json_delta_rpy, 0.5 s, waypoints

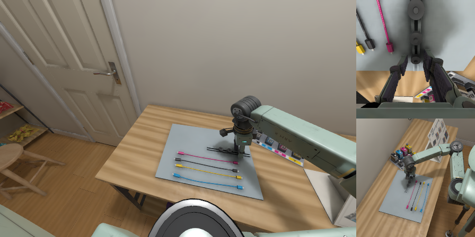R 614 -146 39, 3 -25 -97, 99 13 0, 34. Base. Head 19 43. Camera 235 27 524, 69 24 -68, 33 -95 0

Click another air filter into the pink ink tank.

{"arm": {"position": {"x": 0.2, "y": -0.3, "z": -1.5}, "rotation": {"roll": 0.0, "pitch": 0.0, "yaw": -0.5}, "grip": 0.11}}
